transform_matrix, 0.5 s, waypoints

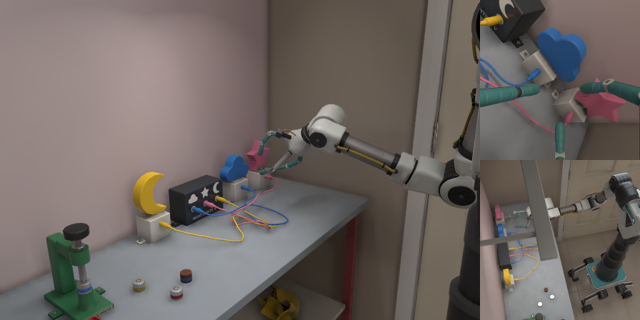R 650 -396 122, 79 -16 -60, 11 -92 38, 67, tips 0 -39 192, 35 20 191, -35 20 191. Base. Camera 36 719 520, 52 -81 -29, -85 -53 -2
matrix: 0.610 0.109 0.785 0.650 0.366 -0.917 -0.157 -0.396 0.703 0.383 -0.599 0.122; gripper: 0.067; thumb: 0.000 -0.039 0.192; index: 0.035 0.020 0.191; middle: -0.035 0.020 0.191
base: 0.000 0.000 0.000

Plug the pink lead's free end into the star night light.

matrix: 0.636 0.227 0.738 0.616 0.423 -0.902 -0.087 -0.309 0.646 0.367 -0.670 0.162; gripper: 0.072; thumb: 0.000 -0.042 0.199; index: 0.037 0.021 0.199; middle: -0.037 0.021 0.199
